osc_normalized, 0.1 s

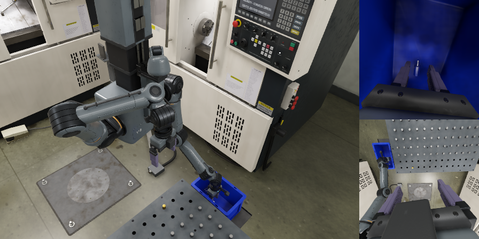R 346 -186 840, 0 0 -100, 0 -100 0, 94. L 417 228 52, 4 -1 -100, -15 -99 0, 45. Base. Camera 798 -703 1660, -44 59 -68, 79 61 2

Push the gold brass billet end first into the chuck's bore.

[0.000, 0.000, 0.000, 0.000, 0.000, 0.000, -1.00, 0.000, 0.000, 0.062, 0.000, 0.000, 0.000, 0.05, 0.000, 0.000, 0.000]
